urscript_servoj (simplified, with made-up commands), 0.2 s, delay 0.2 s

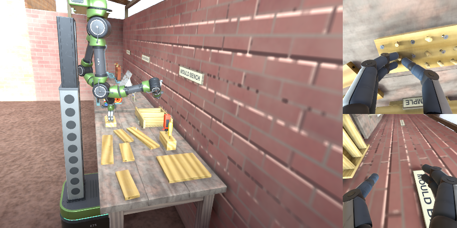R joints 16 -5 111 49 -92 -71, 511 -114 400, 44 90 1, 0 -1 100, 94, tips 0 -56 146, 12 55 147, -12 55 147. L joints -52 -32 99 -31 -92 -47, 180 185 56, 0 0 -100, 27 96 0, 7, tips 0 12 145, 12 -11 146, -12 -11 146. Torso joints 807. Base. Camera 13 -1671 745, 35 88 -31, 94 -34 8
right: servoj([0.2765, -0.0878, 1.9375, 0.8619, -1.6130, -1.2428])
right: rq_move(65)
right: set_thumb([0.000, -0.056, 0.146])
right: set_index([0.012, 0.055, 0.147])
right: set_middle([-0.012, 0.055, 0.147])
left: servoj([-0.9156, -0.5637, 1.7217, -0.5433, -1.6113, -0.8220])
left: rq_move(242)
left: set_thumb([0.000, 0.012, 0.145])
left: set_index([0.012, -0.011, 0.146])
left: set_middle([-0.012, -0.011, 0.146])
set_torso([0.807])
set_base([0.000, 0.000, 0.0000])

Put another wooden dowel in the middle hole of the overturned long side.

right: rq_move(64)
right: set_thumb([0.000, -0.057, 0.146])
left: servoj([-0.9160, -0.5610, 1.7174, -0.5427, -1.6100, -0.8210])
left: rq_move(255)
left: set_thumb([0.000, 0.009, 0.145])
left: set_index([0.012, -0.009, 0.146])
left: set_middle([-0.012, -0.008, 0.146])
set_base([0.000, 0.000, -0.0001])
